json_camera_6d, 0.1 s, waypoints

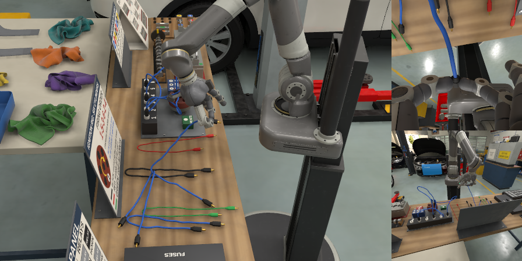R 56 -36 1642, 44 73 52, 14 -63 76, 8, tips 0 -18 158, 30 94 176, 0 14 161, -30 96 176. Base. Camera 1171, 3 -80 -60
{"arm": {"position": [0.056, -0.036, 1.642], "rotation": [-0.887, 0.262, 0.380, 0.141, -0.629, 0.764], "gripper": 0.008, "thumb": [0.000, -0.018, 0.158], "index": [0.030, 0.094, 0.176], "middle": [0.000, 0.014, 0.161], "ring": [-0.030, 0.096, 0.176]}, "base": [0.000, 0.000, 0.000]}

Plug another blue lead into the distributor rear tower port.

{"arm": {"position": [0.054, -0.111, 1.706], "rotation": [-0.920, 0.241, 0.311, 0.093, -0.636, 0.766], "gripper": 0.000, "thumb": [0.000, -0.002, 0.148], "index": [0.030, 0.094, 0.176], "middle": [0.000, -0.012, 0.143], "ring": [-0.030, 0.094, 0.177]}, "base": [0.000, 0.000, 0.000]}
